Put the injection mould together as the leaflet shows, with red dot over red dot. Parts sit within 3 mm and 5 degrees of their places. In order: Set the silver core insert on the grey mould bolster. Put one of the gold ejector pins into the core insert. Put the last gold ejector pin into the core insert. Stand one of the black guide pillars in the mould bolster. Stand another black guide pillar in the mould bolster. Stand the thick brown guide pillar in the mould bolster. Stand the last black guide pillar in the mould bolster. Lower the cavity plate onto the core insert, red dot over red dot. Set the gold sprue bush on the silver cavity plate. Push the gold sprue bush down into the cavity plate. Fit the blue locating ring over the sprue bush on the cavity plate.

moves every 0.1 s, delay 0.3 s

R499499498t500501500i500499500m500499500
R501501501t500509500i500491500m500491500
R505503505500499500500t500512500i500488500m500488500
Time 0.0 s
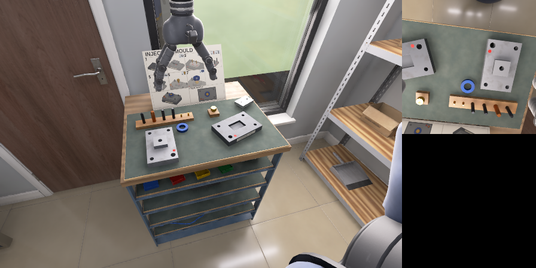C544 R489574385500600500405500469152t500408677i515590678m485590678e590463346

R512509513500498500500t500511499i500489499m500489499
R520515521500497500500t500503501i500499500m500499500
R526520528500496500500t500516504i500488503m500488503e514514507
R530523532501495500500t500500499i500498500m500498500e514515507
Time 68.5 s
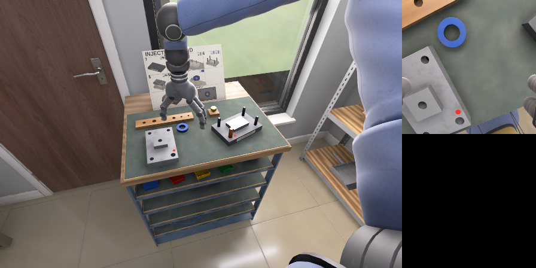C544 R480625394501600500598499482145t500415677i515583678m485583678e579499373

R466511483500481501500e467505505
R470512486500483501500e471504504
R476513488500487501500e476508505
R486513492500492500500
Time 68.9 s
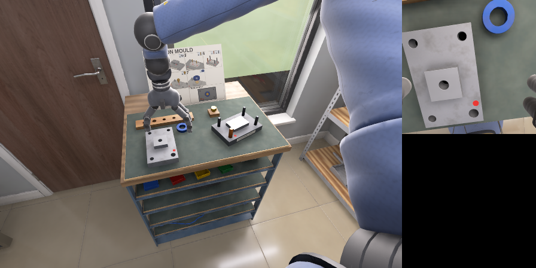C544 R466630387501600500599499511145t500415677i515583678m485583678e564499375

R494511496
R499506499
hold
hold
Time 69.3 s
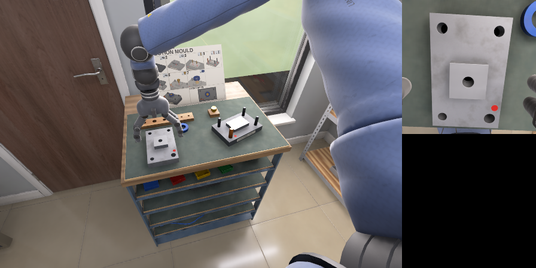C544 R459636384501600500597499524145t500415677i515583678m485583678e556502376

hold
R499505499t500504500i500496500m500496500
R499512499t500505500i500495500m500495500
R499522499500499500500i500495500m500495500
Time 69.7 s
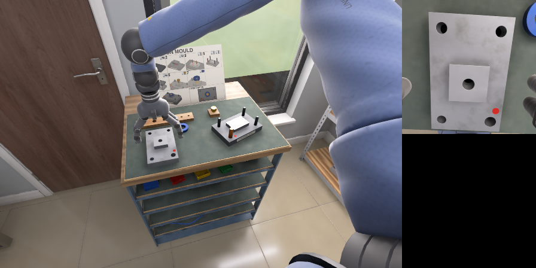C544 R459636384500600500597500524145t500415677i515583678m485583678e556502376

R499527499t500503500i500496500m500495500
R500523498i500496500m500495500
R500514498t500502500i500496500m500495500
R499505498t500503500i500496500m500495500
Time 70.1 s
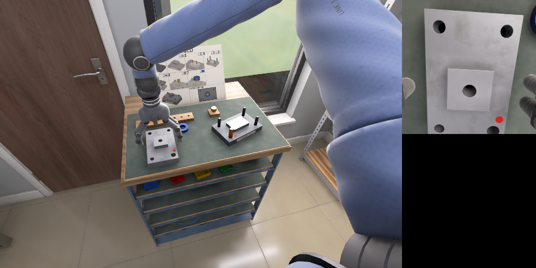C544 R459645384500600499597500525133t500421677i515577678m485577678e555508379

Rt500503500i500496500m500495500
Rt500503500i500495500m500495500
Rt500503499i500495500m500495500
Rt500503499i500495500m500500501
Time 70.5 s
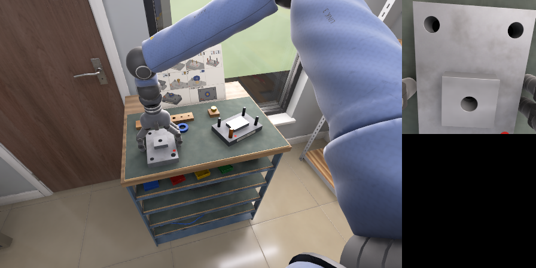C544 R459649384500600500597500525125t500424677i515572678m485571678e554510379

Rt500504500i500501500m500501500
Rt500504500i500501500
Rt500500501i500499500
Rt500514501i500486501m500488501
Rt500531500i500473500m500475501
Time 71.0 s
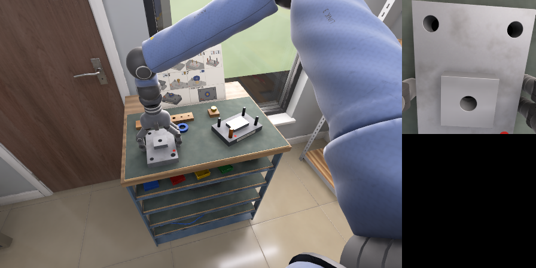C544 R459649384500600500597500525119t500428677i515570678m485570678e554510379

Rt500545496i500464499m500465500
hold
Rt500545495i500463498m500465499
R500498499
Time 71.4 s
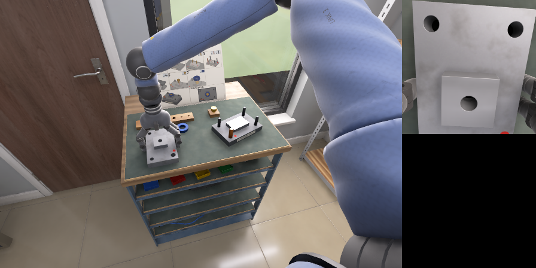C544 R459649384500600500597500525114t500431677i515567678m485567678e554510379

R500495499
R501490500500501500500
R507483501500503500500
R514474504501506500500e518486494
R525470507501511500500e529484493
R533465510500515500500e537486492
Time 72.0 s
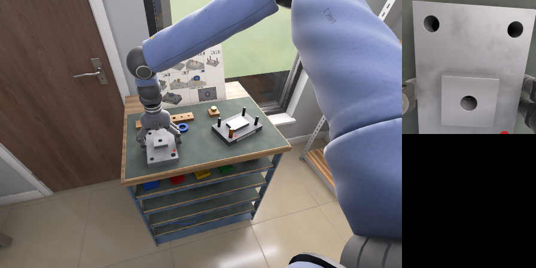C544 R460648384500600499597500524113t500432677i515567678m485567678e556509379

R540468513500517500500e544491492
R542472514500518500500e545494491
R544477515500519500500e544498491
R544477514500519500500e543497489
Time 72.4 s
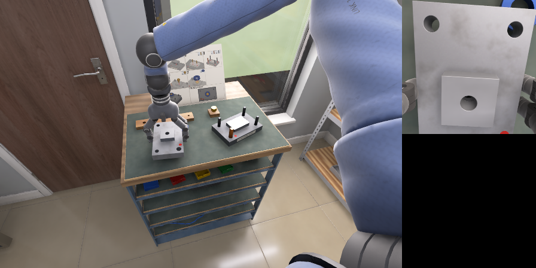C544 R471637388500600500600500507113t500431677i515567678m485567678e571503376

R544479513500519499500e542497488
R543479513500518499500e538499488
R544480514500519499500e539500487
R543481514500519500500e538500486
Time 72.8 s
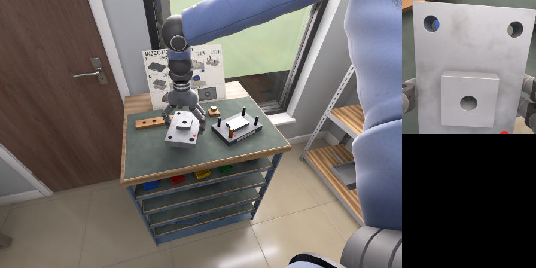C544 R489630394499600499598500480113t500432677i515567678m485567678e590502371

R544482514500519500500e537501485
R544483514501518499500e535503485
R543484514501518499500e533504485
R543485513500519499500e532505485
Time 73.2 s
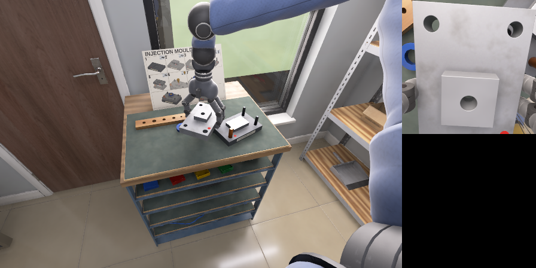C544 R506625399499600499590500457113t500432677i515567678m485567678e603502366

R541488512500518500500e529506486
R540492512500517499500e527508488
R535497511500515499500e523509490
R529501509500513499500e517510493
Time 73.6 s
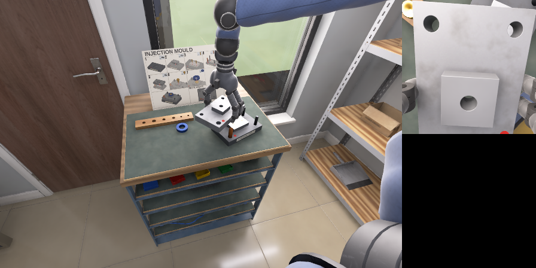C544 R526620406499600499573500431113t500432677i515567678m485567678e621504358

R519506505501509499500e512510496
R511509502501505500500e506511500
R504508500e501507502
R501503499e499504502
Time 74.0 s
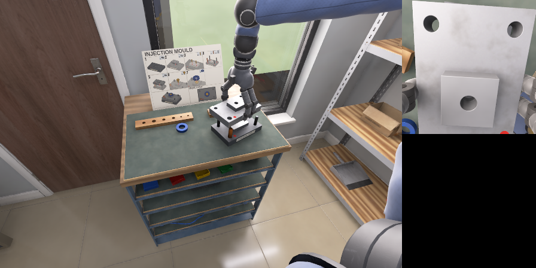C544 R540621411500600499557499418113t500432677i515567678m485567678e629508354

R499497499e499501501
R499495498e499502501
Re499502501
hold
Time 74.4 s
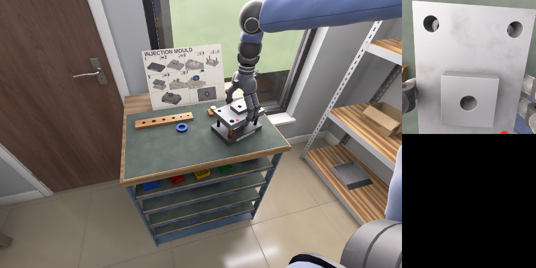C544 R542627412500600499555500416113t500432677i515567678m485567678e630510355

R499494499
R500498499
R500503499
R500507499
R499509499
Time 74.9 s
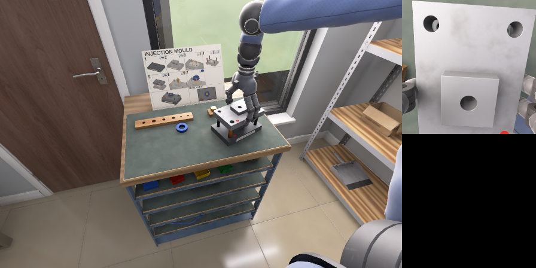C544 R542627412499600500555500416113t500432677i515567678m485567678e630511355

R499510498
R499510498e497506504
R500510498e497507504
R499510498e496508505
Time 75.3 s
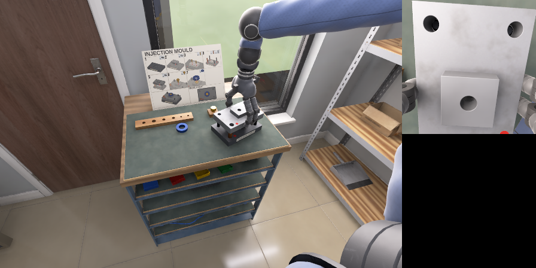C544 R543633412500600500555500416113t500432677i515567678m485567678e630514356

R500509498e498508504
R500505499e498506503
R500500499e499505502
Re499503502
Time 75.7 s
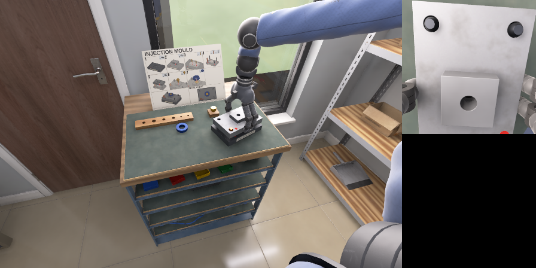C544 R542640412500600499555500416113t500432677i515567678m485567678e629516358

hold
hold
R499500498t500523500i500481501m500483501
Rt500499500i500500501m500500501
